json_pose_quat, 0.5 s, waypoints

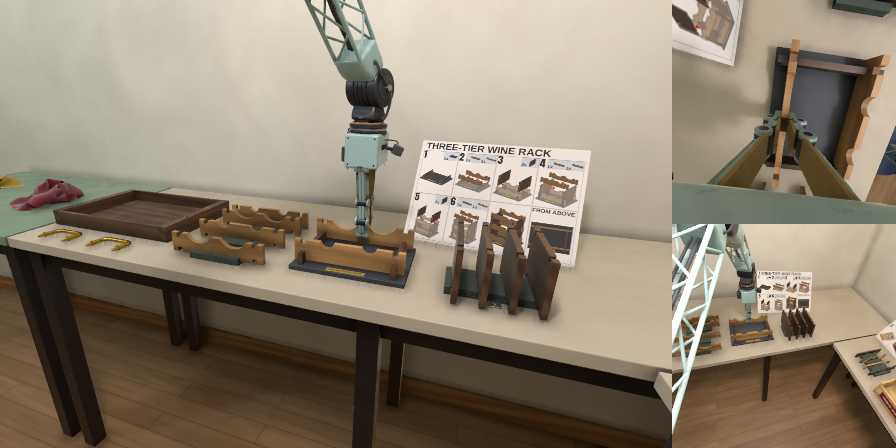R 922 -306 64, 0 0 -100, -100 -2 0, 11. Base. Camera 80 -531 377, 89 32 -33, 34 -94 1
{"arm": {"position": [0.922, -0.306, 0.064], "rotation": [0.000, 0.713, -0.701, -0.001], "gripper": 0.011}, "base": [0.000, 0.000, 0.000]}

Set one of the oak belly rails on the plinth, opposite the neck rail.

{"arm": {"position": [0.922, -0.306, 0.057], "rotation": [0.000, 0.713, -0.701, 0.000], "gripper": 0.032}}
